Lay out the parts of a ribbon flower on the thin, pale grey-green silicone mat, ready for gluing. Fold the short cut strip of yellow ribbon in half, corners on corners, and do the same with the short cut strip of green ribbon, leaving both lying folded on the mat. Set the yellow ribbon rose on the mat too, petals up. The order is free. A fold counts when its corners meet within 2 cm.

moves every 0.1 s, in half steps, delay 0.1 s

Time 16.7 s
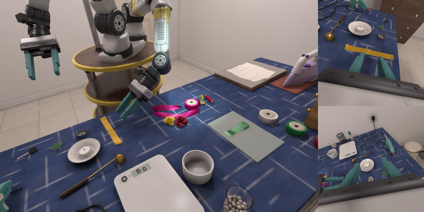C534 R401554383528555422406500466065e418442464 L453605389432559456445500584041e499507486

L471508485
L459514478
L454516475
L458514476
L468516483
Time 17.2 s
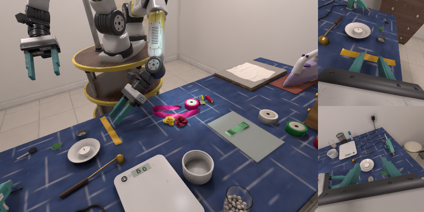C534 R400554383528555422406500466065e418442464 L446607385432559456445500584041e493512482

L480518490
L488518496
L493518500
L494518501
L497510500
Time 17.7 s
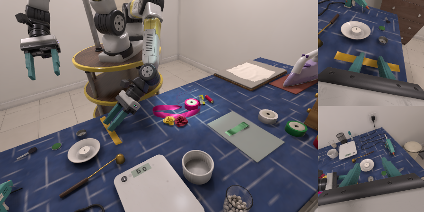C534 R401554383528555422406500466065e418442464 L440613381432559456445500584041e490517480

hold
hold
L499500502500500500490
L499500502499500502490
L499500504499500502490
L499500504499500502500
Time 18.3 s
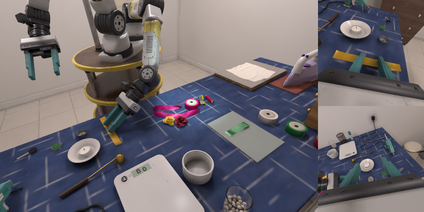C534 R400554383528555422406500466065e418442464 L439614381432558455445500584041e490519479

L499500502498500503490
L499500502498500503490e498506499
L499500504499500502490
L498500503499500502490
L500500503500500500494
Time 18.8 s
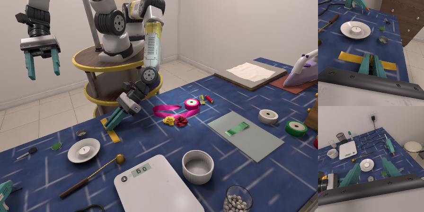C534 R401554383528555422406500466065e418442464 L439614381430555454445500584012e490520480

L500500503500500500494
hold
hold
L500480503500496500500
L502456501502492501500
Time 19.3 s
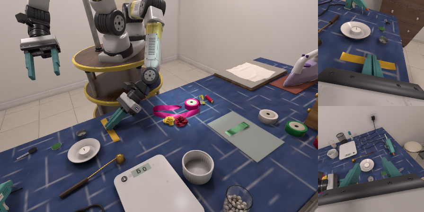C534 R401554383528555422406500466065e418442464 L439614381430555454445500584002e491520480

L503426500500488503500
L507408500501486506500
L516398499502484507500
L524402498502480507500
L538418494501476508500
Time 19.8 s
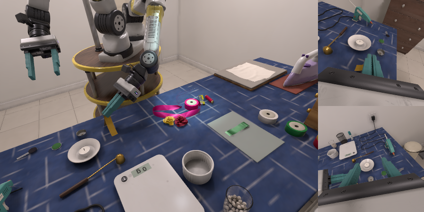C534 R401554383528555422406500466065e418442464 L442595381434553447436496576002e495504485

L552438492501472511500
L563460490503470512500
L570476488503468512500
L575486487502466514500
L583494488502466514500
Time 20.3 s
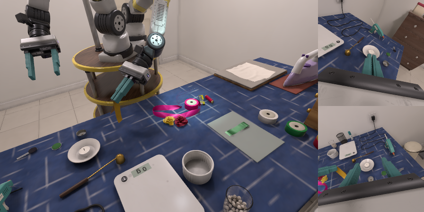C534 R401554383528555422406500466065e418442464 L455580378444548433420488559002e504495495

L587498486501466511500
L587498486501466511500e549530525
L585498487503466512500
L585498487503468512500
L587500489501468511500
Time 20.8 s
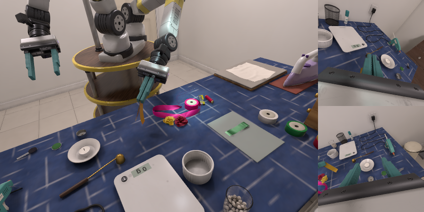C534 R401554383528555422406500466065e418442464 L481579373465544418407475526002e518501502

L588498487500466513500
L588496487500464513500
L589498490503466512500
L586498490503466512500
L584502489503466512500
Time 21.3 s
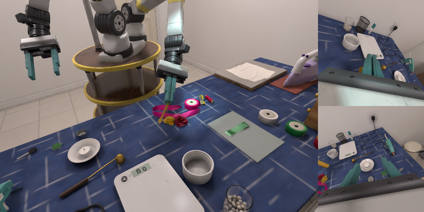C534 R400554383528555422406500466065e418442464 L502580370484543411407464499002e515498501

L580508488503466510500
L577516491503466510500
L574526492501468511500
L569532492501470511500e467526464
L552530495502476507500e460522464
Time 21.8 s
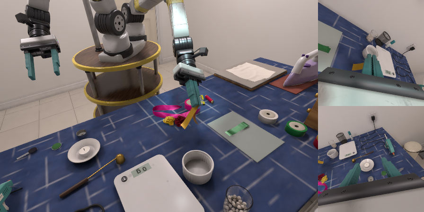C534 R400554383528555422406500466065e418442464 L528584366509545411418453468002e509499495

L532518497502482504500e465516470
L516508499500490503500e478510483
hold
hold
hold
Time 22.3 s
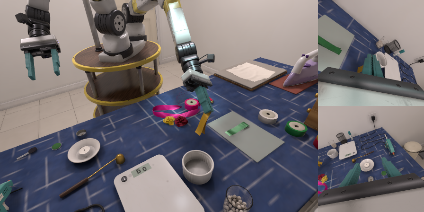C534 R401554383528555422406500466065e418442464 L536589365518547414425450457002e503502490

hold
hold
hold
hold
hold
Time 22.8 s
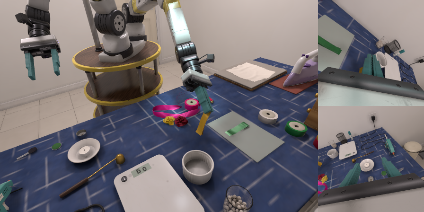C534 R401554383528555422406500466065e418442464 L536589365518547414425450457002e502502490

hold
hold
hold
hold
hold
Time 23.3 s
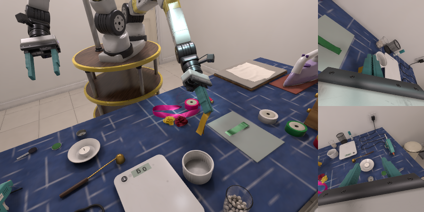C534 R400554383528555422406500466065e418442464 L536589365518547414425450457002e502502490

hold
hold
L511506509496498505500
L525514517494498511500e531520512
L535518524494500511500
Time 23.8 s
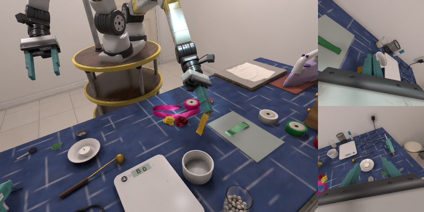C534 R400554383528555422406500466065e418442464 L537589365518547413426448457002e503503490

L538514526494500508500
L542512530
L544510531
L545510530
L545510530
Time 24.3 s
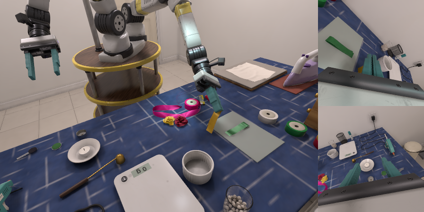C534 R401554383528555422406500466065e418442464 L547594371516545412430443458002e515508497

L542514530502500497500
L539516528505500494500
L536520525505500491500
L535522524506500489500
L530526520507500488500
